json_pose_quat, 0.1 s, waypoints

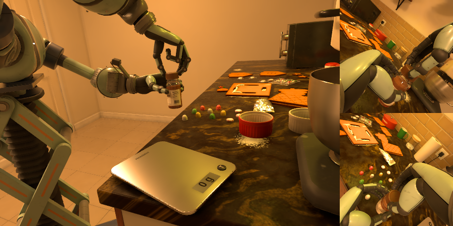R 507 -308 175, 0 0 -100, 96 -29 0, 30, tips 16 23 124, 24 67 125, 6 69 125, -10 41 58. L 507 -308 123, 26 -94 -20, -96 -25 -7, 35, tips 15 -19 125, 21 -69 125, 4 -69 125, -12 -65 121. Camera 269 -941 281, 31 89 -33, 93 -36 -9
{"right": {"position": [0.507, -0.308, 0.175], "rotation": [0.000, 0.804, 0.594, -0.001], "gripper": 0.030, "thumb": [0.016, 0.023, 0.124], "index": [0.024, 0.067, 0.125], "middle": [0.006, 0.069, 0.125], "ring": [-0.010, 0.041, 0.058]}, "left": {"position": [0.507, -0.308, 0.123], "rotation": [0.365, 0.599, -0.490, 0.517], "gripper": 0.035, "thumb": [0.015, -0.019, 0.125], "index": [0.021, -0.069, 0.125], "middle": [0.004, -0.069, 0.125], "ring": [-0.012, -0.065, 0.121]}}

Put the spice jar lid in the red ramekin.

{"right": {"position": [0.508, -0.309, 0.176], "rotation": [0.000, 0.735, 0.679, 0.000], "gripper": 0.016, "thumb": [0.018, 0.062, 0.108], "index": [0.022, 0.047, 0.118], "middle": [0.005, 0.049, 0.117], "ring": [-0.010, 0.041, 0.057]}, "left": {"position": [0.506, -0.306, 0.123], "rotation": [0.364, 0.599, -0.493, 0.516], "gripper": 0.021, "thumb": [0.018, -0.062, 0.108], "index": [0.020, -0.046, 0.117], "middle": [0.004, -0.054, 0.119], "ring": [-0.013, -0.060, 0.120]}}
